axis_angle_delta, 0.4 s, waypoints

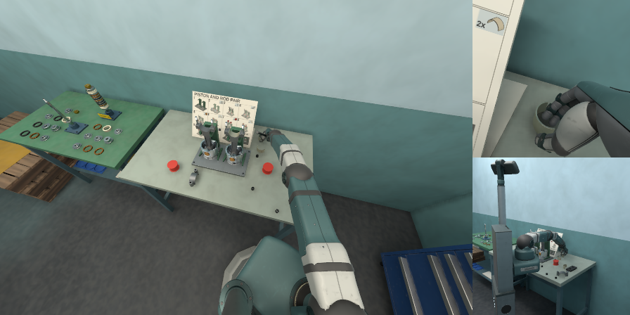R 659 549 32, -8 40 -91, 98 21 0, 22, tips 16 28 124, 24 65 125, 7 66 126. Base. Head 40 55. Camera -5 220 842, 44 37 -82, 64 -77 0

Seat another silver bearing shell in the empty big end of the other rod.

position: 0.0 0.0 0.0; rotation: -0.40 -0.55 -0.73 0.1; gripper: 0.7; thumb: -0.1 0.8 0.0; index: 0.0 -0.9 0.0; middle: 0.0 -1.0 0.0
base: 0.0 0.0 0.0
